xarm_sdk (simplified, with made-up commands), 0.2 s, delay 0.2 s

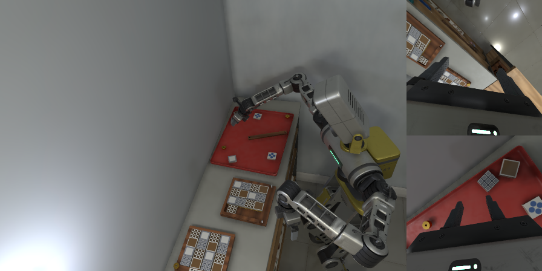R 399 -615 72, 30 -40 -87, -80 -60 0, 52. L 401 221 298, 0 0 -100, 0 100 0, 110. Base. Camera 649 830 1466, -2 -71 -71, -97 19 -16
right.set_servo_cartesian([399.1, -614.9, 71.6, -180.0, -30.0, -53.4])
right.set_gripper_position(401)
left.set_servo_cartesian([401.4, 221.3, 297.8, -180.0, 0.0, -180.0])
left.set_gripper_position(850)
base.move(0.0, 0.0, 0.0)

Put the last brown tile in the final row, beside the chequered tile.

right.set_servo_cartesian([363.6, -713.2, 64.9, -180.1, -30.2, -74.2])
left.set_servo_cartesian([401.2, 221.4, 297.9, -180.0, 0.0, -180.0])
base.move(-0.3, 0.0, 0.0)
